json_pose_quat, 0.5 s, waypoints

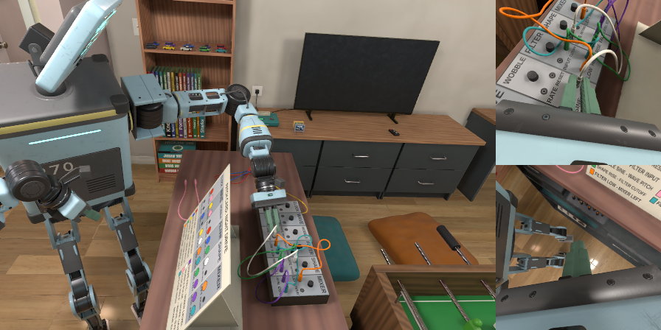R 289 9 185, -16 50 -85, 95 30 0, 0. L 489 484 76, 73 -22 -65, -29 -96 0, 9. Base. Camera 1005 -8 781, -68 48 -55, 54 84 7
{"right": {"position": [0.289, 0.009, 0.185], "rotation": [0.220, -0.568, -0.776, -0.160], "gripper": 0.000}, "left": {"position": [0.489, 0.484, 0.076], "rotation": [0.061, 0.899, -0.131, 0.414], "gripper": 0.009}, "base": [0.000, 0.000, 0.000]}

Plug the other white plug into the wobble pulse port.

{"right": {"position": [0.288, 0.009, 0.186], "rotation": [0.220, -0.568, -0.777, -0.161]}, "left": {"position": [0.488, 0.484, 0.073], "rotation": [0.060, 0.900, -0.132, 0.411], "gripper": 0.004}}
